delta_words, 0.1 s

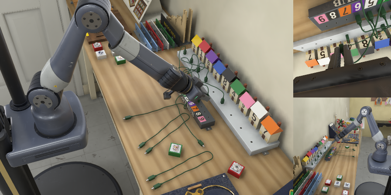R 226 878 908, 68 69 26, -35 0 94, 11. Base. Camera 1848, 0 70 72, 100 0 0

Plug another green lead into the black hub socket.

R down 28 tipaway 0 close 11 B500500500
